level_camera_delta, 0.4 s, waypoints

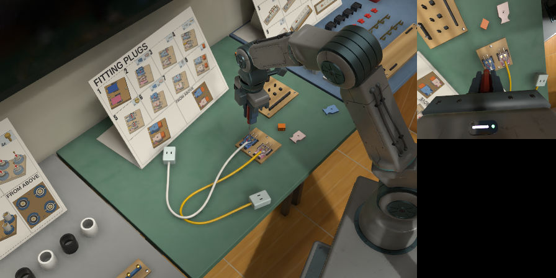R 94 1061 989, 0 100 0, 47 0 -88, 20. Base. Camera 1932, -2 76 65, 100 2 0

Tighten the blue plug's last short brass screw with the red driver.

R500502500500529500494
